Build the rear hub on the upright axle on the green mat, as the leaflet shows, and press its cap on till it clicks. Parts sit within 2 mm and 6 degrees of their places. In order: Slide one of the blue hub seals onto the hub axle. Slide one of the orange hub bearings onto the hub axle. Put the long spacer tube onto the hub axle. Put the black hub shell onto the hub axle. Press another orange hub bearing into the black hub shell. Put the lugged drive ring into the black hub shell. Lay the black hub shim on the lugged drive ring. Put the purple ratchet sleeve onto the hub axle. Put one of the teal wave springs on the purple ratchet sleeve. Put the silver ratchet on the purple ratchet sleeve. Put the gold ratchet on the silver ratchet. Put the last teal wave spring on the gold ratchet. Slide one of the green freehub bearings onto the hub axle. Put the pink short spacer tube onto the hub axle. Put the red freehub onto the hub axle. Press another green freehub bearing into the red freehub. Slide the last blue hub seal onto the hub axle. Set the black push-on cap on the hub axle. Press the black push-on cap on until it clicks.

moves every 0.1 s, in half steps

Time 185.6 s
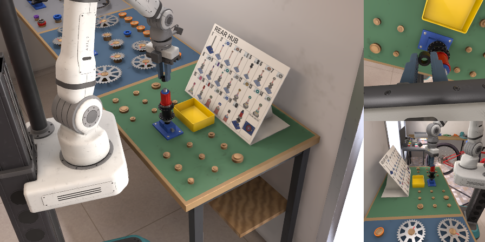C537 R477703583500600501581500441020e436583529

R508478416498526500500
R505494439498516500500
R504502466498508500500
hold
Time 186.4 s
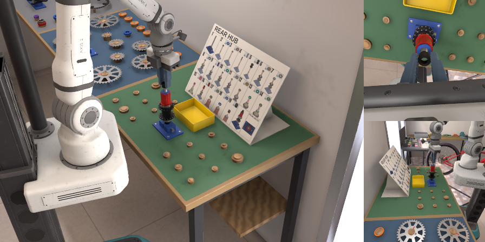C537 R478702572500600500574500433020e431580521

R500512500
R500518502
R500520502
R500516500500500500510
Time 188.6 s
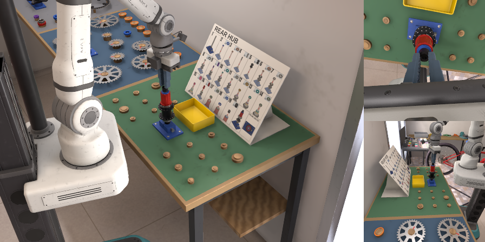C537 R478703572500600500574500433013e432581521

R500516500
R500516500
R500522500
R500526500
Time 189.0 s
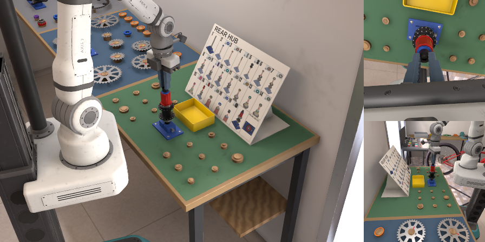C537 R478704572500600500574500433013e433581522

R500526500
hold
hold
R500512500
R498494499498500500537
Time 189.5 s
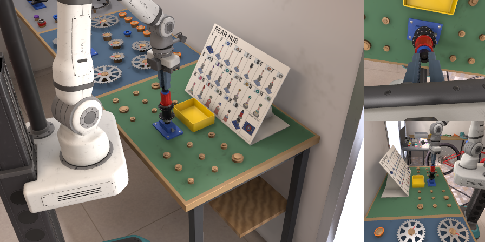C537 R478704572500600500574500433013e432581522

R490460494
R480422486
R475404482
R475408484
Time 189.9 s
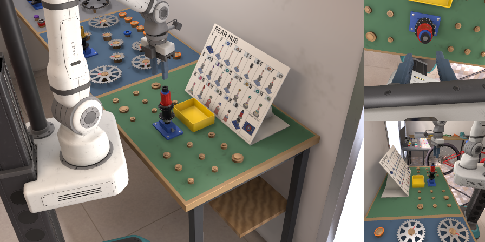C537 R474691570500600500574500433038e423579512

R481432488
R485456491
R495480495
R500494500
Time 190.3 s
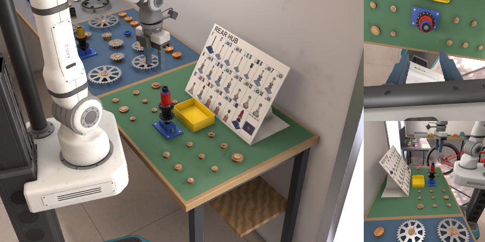C537 R471680568500600500574500433050e417579505

hold
hold
hold
hold
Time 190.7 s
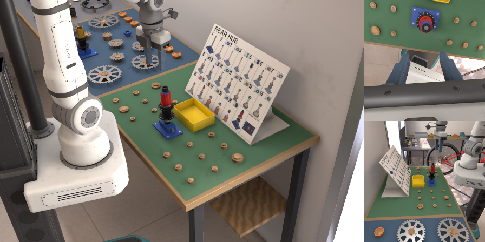C537 R471681568500600500574500433050e417579505

hold
hold
hold
hold
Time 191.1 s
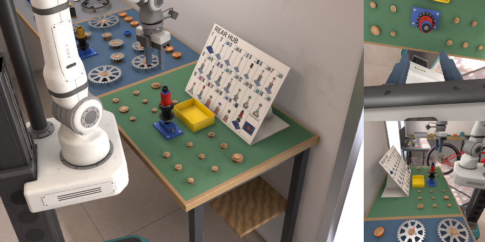C537 R471681568500600500574500433050e417579505

done
